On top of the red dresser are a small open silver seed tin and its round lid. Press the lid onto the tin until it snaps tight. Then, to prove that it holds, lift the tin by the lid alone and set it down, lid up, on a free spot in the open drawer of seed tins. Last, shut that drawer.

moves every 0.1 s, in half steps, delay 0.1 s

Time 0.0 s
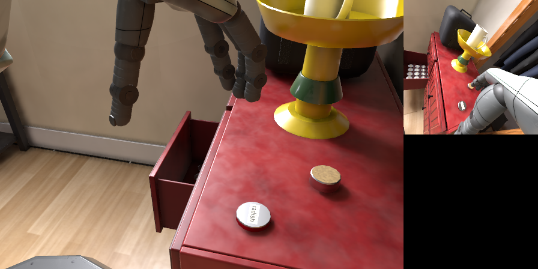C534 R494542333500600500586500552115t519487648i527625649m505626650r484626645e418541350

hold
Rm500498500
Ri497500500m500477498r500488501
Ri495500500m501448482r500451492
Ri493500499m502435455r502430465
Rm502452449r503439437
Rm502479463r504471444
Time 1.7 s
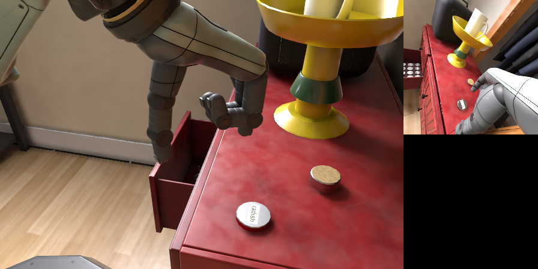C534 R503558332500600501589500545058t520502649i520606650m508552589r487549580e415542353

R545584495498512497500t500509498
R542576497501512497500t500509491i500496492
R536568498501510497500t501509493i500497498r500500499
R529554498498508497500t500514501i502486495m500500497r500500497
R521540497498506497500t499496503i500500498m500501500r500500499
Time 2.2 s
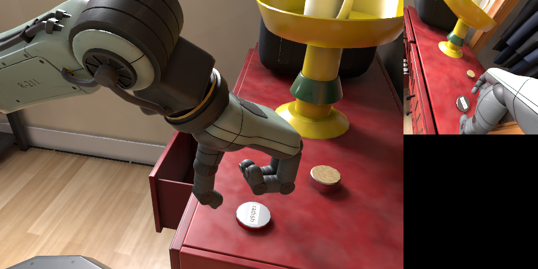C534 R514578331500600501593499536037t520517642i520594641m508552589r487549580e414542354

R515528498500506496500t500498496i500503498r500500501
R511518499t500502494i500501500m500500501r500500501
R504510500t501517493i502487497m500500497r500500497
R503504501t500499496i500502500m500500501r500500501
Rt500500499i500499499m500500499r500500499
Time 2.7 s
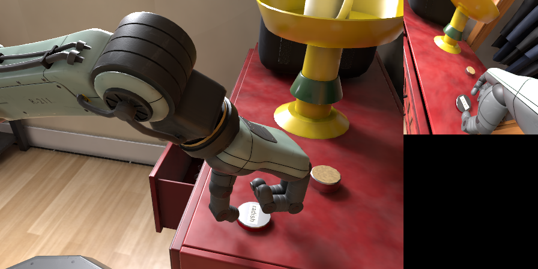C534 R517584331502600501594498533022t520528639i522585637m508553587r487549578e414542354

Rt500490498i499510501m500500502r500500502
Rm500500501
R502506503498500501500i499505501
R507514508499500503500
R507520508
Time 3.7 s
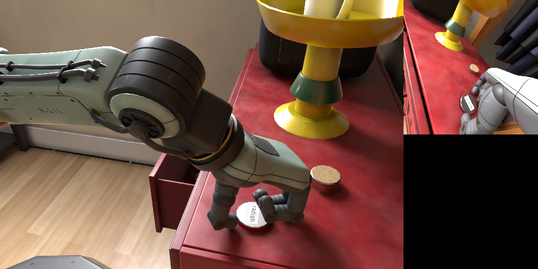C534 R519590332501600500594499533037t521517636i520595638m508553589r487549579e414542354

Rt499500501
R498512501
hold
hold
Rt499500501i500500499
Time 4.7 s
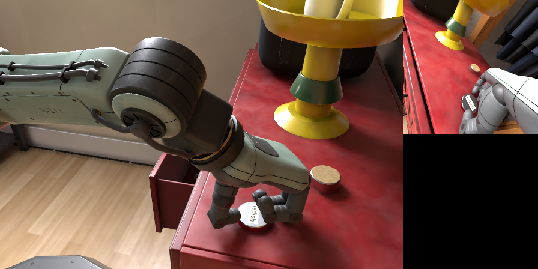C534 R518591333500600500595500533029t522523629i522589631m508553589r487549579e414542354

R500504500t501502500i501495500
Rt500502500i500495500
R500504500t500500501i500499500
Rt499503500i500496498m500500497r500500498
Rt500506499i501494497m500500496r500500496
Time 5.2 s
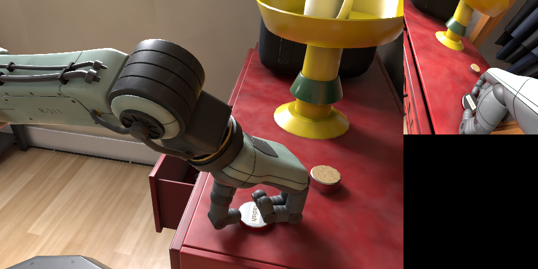C534 R518591333501600500594499533026t522524630i522586630m508553589r487549579e413542354

Ri501493498
Rt500508497i501491498m500500496r500500496
Rm500500496r500500497
Rr500500497
Rm500500496r500500497
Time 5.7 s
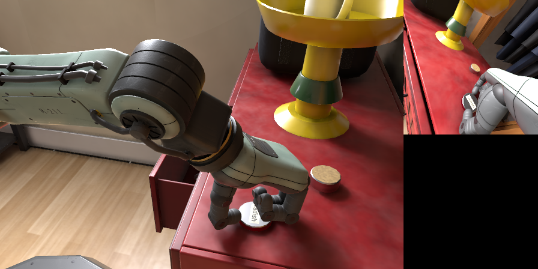C534 R518591333501600500594499533026t522524629i522586630m508553582r487549573e413542354

R500498500
R500490500m500500496r500501497
R500478500
R503466501m500501497r500501497
R513458507
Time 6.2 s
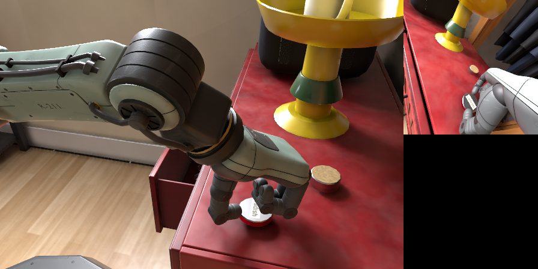C534 R518588333501600500595499533026t522525629i522587631m508553578r487550570e414542354

R524456514m500501498r499501498
R541468523
R559482531
R566492536
R566498536
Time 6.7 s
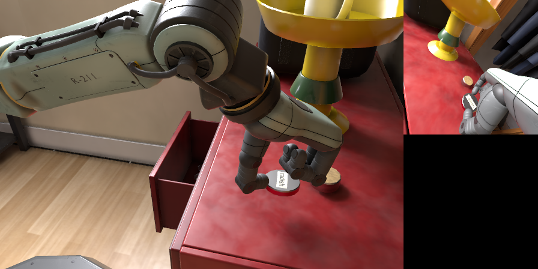C534 R529579339500600500594500533026t522525629i522587631m508554576r486551567e421541352

R565502537
R562502536
R553502530
R543504524
R530502517
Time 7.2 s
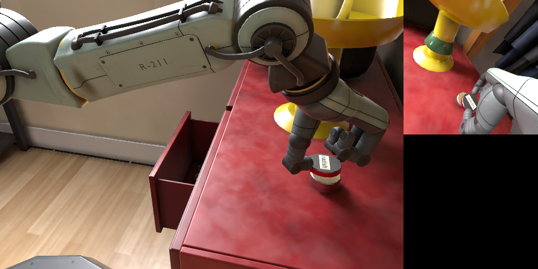C534 R547580348500600500594500533026t522525629i522587631m508554576r486551567e437538351

R518500511
R507500505
hold
hold
R493504499503500489500
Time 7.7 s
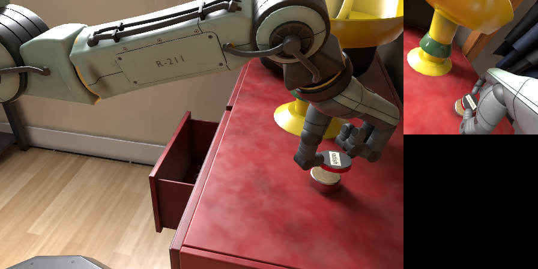C534 R549580350500600500595500533026t522525629i522587631m508554576r486551567e439537351

R486508499507500480500
R480512497510500474500
R482514496510500474500
R489516497506500483500
R497516499502500492500
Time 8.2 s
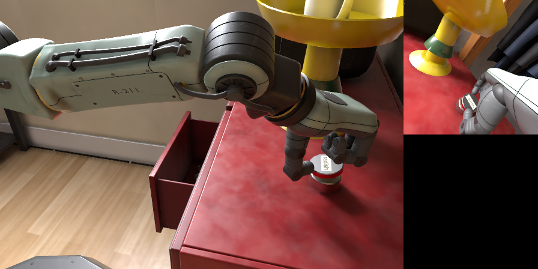C534 R546583350519598507592479532026t522525629i522587631m508554576r486551567e427540352

R501514502
R500512500
R501506502
R505502502
R506500503
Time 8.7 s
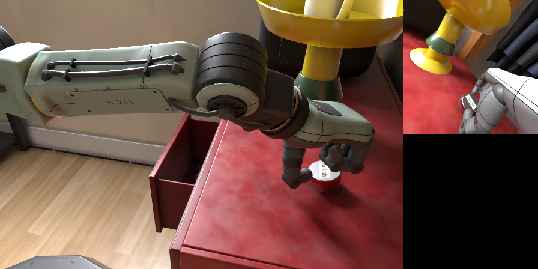C534 R547585350521597508592477532026t522525629i522587631m508554576r486551567e425540352

R506500503
R505502502499500503500
R505502502497500506500
R505502502495500512500
R505502502494500517500
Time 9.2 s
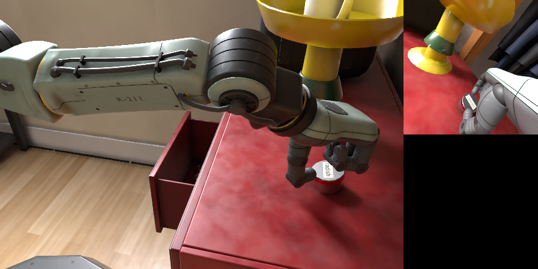C534 R548586350516599506593483532026t522525629i522587631m508554576r486551567e429540352

R505502502493500520500
R505502502493500520500
R503504501494500515500
R500504500496500509500
hold
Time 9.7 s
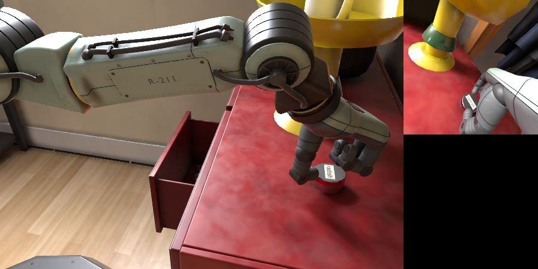C534 R549587350502600500594499533026t522525629i522587631m508554576r486551567e436538351

hold
R500502500
hold
R500502500t500509497i502488496r500501500
R500506500t500510497
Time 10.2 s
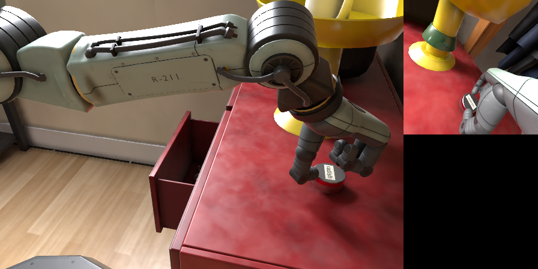C534 R549587350501600500594499533026t522525629i522586631m508554576r486551567e437538351

R500510500
R498512501
R498514501
R498516501
R498516501
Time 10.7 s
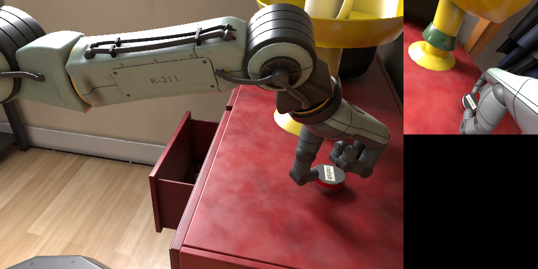C534 R549588350502600500594498533026t522525629i522586630m508554576r486552567e437538351

R498518501
hold
hold
R498510501t500505499i501494499
R498504501t500500501i500499500
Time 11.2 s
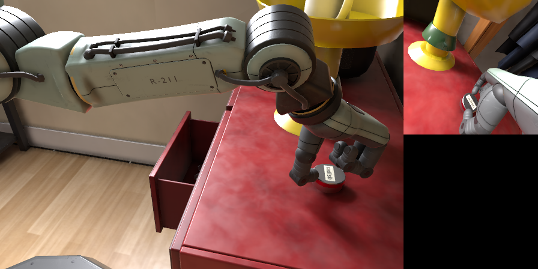C534 R549588350502600500594498533026t522525629i523586630m508554576r486552567e437538351

R498502501t500499500i500501500
R498500501501500502500
R498492501t500498499i500502500
R500484500t500498500i500502500
R502478499t498496504i499505505m500499505r500498504
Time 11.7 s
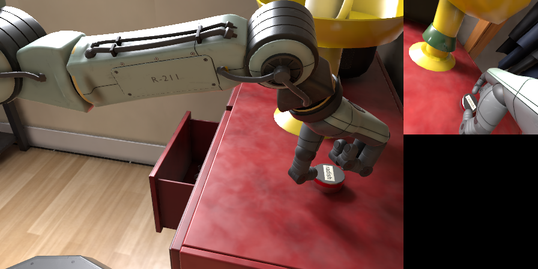C534 R549586351501600501594499533029t522523629i522588630m508554576r486552567e437538351

R500476500i498505505m500498508r501497507
R500484500m500499510r501498509
Rm500500507r500499507
Rt500500501m500500506r500500505
Rt501500501r500500503
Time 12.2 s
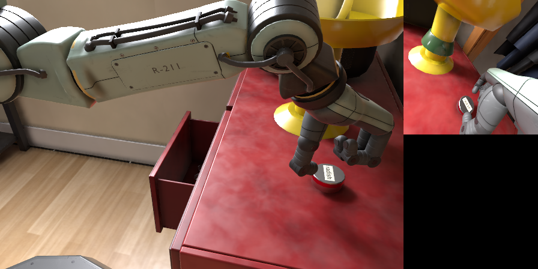C534 R549583350501600500594499533034t520519633i521593635m508552587r486549578e437538351

Ri500500501
Rt501498503i499504505
Rt501489511i498514512
Rt500478514i499525513
Rt499474510i500525508
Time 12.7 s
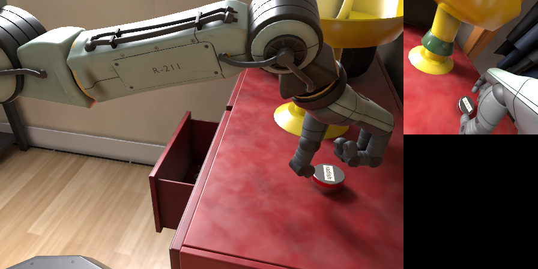C534 R549583350501600500594499533046t521513641i519603644m508552589r487549579e437538351

Rt499480503i501513502
Rt501489499i501506499
Rt499495499
hold
hold
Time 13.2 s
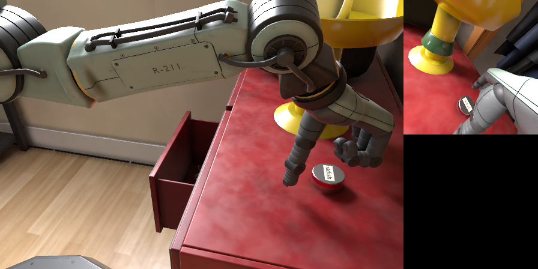C534 R549583350501600500594499533080t520487647i520620650m508552589r487549579e437538351

hold
hold
R498496501496498500500t500508501i499498500
R499492503492496498500t500512501i499495500
R500492504486492496500t500514501i500493500
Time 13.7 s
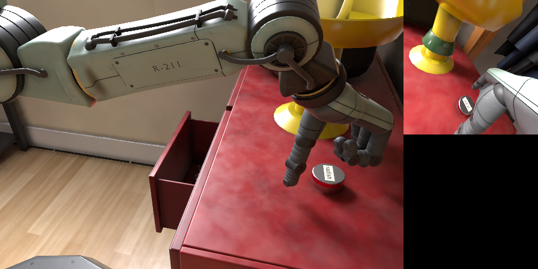C534 R548582350501600498594500534074t520491648i520617651m508552589r487549579e437538351

R497494504483490494500t500512500i500495498
R497498504482488492500t500511500i500497498
R498498505480488493500t500506500i500496499
R498500505480488493500t500506500i500495500
R497500504483488494500t500504500i500495500
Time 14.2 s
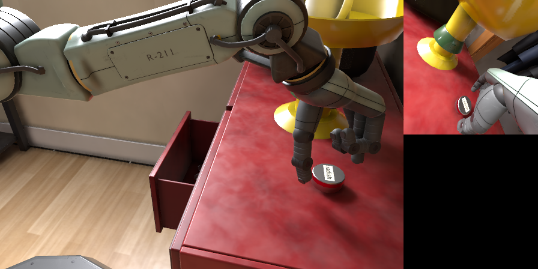C534 R548581351509598480590500544052t520508649i520607650m508552589r487549579e434539354

R497502504484490493500i500495500
R497500504483490491500t500501500i500499500
R496502505481488490500t500506500i500494500m500500499r500500499
R497502504482488489500t500501500i500499500m500500501r500500501
R499502503486490492500t500504500i500496500m500501500r500500501
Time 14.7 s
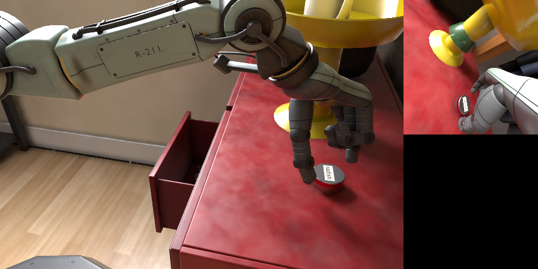C534 R548581351520592466584501554043t520514649i520600650m508552589r487549579e429540355

R499502503490492494500t500497500i500501500m500500501
R498502501491494496500t500498500
R498502501494496497500i500501500
hold
hold
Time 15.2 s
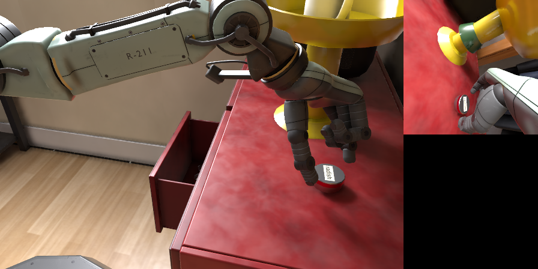C534 R548582352525588461582502558045t520512649i520601650m508552590r487549580e426540356

hold
R499506498t500504500i500497500
R499512498t500506500i500495500
R500516500
R500514500t500505500i500495500
